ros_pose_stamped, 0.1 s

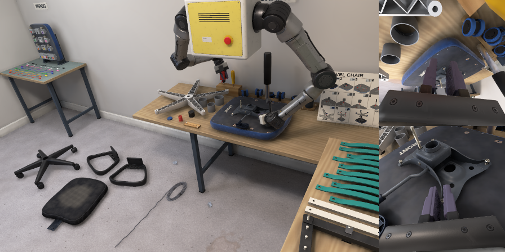R 193 -101 733, 60 72 -34, 77 -64 0, 10. L 468 278 828, -10 -39 -91, 53 -80 29, 20. Base. Camera -1225 -672 1640, 67 53 -52, 55 -82 -14
right_pose: {position: {x: 0.1935, y: -0.1015, z: 0.7329}, orientation: {x: -0.744, y: -0.345, z: -0.519, w: 0.243}}
right_gripper: {position: 0.0098}
left_pose: {position: {x: 0.4680, y: 0.2782, z: 0.8280}, orientation: {x: 0.943, y: 0.259, z: -0.101, w: 0.181}}
left_gripper: {position: 0.0196}
base: {forward: 0.0000, left: 0.0000, turn_left: 0.000}

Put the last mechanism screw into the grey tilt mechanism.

right_pose: {position: {x: 0.1929, y: -0.1022, z: 0.7355}, orientation: {x: -0.746, y: -0.347, z: -0.516, w: 0.241}}
right_gripper: {position: 0.0071}
left_pose: {position: {x: 0.4679, y: 0.2782, z: 0.8280}, orientation: {x: 0.943, y: 0.259, z: -0.101, w: 0.181}}
base: {forward: -0.0001, left: 0.0002, turn_left: 0.000}
